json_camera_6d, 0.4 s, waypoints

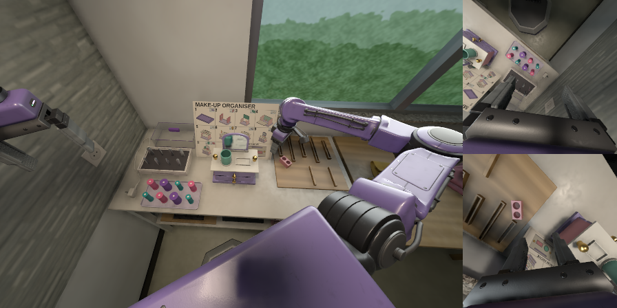R 208 -33 701, -1 58 82, -66 61 -44, 50. L -356 -1 318, 0 58 81, -90 36 -25, 94. Base. Head -26 54. Camera 727, 0 -58 -81
{"right": {"position": [0.208, -0.033, 0.701], "rotation": [0.751, 0.545, -0.374, -0.661, 0.609, -0.438], "gripper": 0.050}, "left": {"position": [-0.356, -0.001, 0.318], "rotation": [0.435, 0.733, -0.523, -0.900, 0.355, -0.252], "gripper": 0.094}, "base": [0.000, 0.000, 0.000], "head": [-0.450, 0.951]}

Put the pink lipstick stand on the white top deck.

{"right": {"position": [0.291, 0.009, 0.786], "rotation": [0.570, 0.671, -0.475, -0.822, 0.465, -0.330], "gripper": 0.050}, "left": {"position": [-0.356, -0.001, 0.319], "rotation": [0.435, 0.733, -0.523, -0.900, 0.354, -0.252], "gripper": 0.094}, "base": [0.000, 0.000, 0.000], "head": [-0.449, 0.951]}
